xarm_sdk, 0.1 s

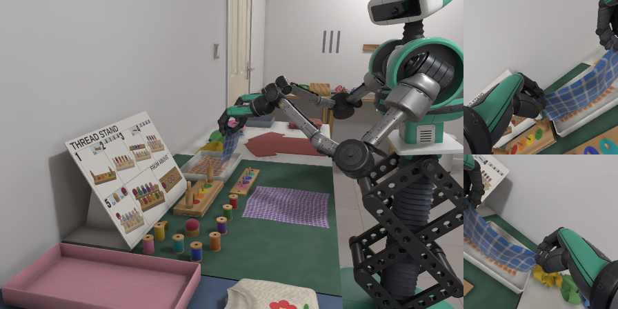R 624 -127 188, 38 10 -92, 91 13 39, 0, tips 16 43 122, 21 56 125, 4 56 124, -13 52 122, -28 54 109. L 622 72 181, 39 -9 -92, -91 11 -40, 0, tips 16 -44 122, 21 -58 125, 4 -59 124, -12 -55 122, -27 -57 110. Base. Camera 331 1307 496, 21 -93 -30, -97 -22 1
right.set_servo_cartesian([623.9, -126.6, 188.4, 157.1, -2.3, 99.4])
right.set_gripper_position(0)
right.move_thumb(15.9, 42.7, 122.0)
right.move_index(20.7, 55.9, 124.6)
right.move_middle(3.5, 56.3, 123.9)
right.move_ring(-12.5, 52.4, 121.6)
right.move_little(-27.7, 54.3, 109.4)
left.set_servo_cartesian([622.3, 72.5, 181.4, -156.5, -2.2, -98.0])
left.set_gripper_position(0)
left.move_thumb(15.8, -43.9, 121.7)
left.move_index(20.5, -57.8, 124.9)
left.move_middle(4.0, -59.1, 123.9)
left.move_ring(-12.3, -55.2, 121.6)
left.move_little(-27.2, -56.6, 109.6)
base.move(0.0, 0.0, 0.0)

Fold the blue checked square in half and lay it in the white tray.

right.set_servo_cartesian([630.7, -125.8, 188.7, 156.5, -2.4, 99.2])
right.set_gripper_position(2)
right.move_thumb(17.0, 52.8, 118.0)
right.move_index(20.3, 49.2, 122.2)
right.move_middle(3.8, 54.1, 123.1)
right.move_ring(-12.5, 52.4, 121.7)
left.set_servo_cartesian([628.3, 73.3, 181.4, -155.6, -2.2, -98.3])
left.move_thumb(17.0, -52.5, 118.6)
left.move_index(20.7, -50.4, 122.5)
left.move_middle(4.2, -57.8, 123.7)
left.move_ring(-12.3, -55.1, 121.6)
left.move_little(-27.0, -56.6, 109.6)
base.move(0.0, -0.3, 0.0)
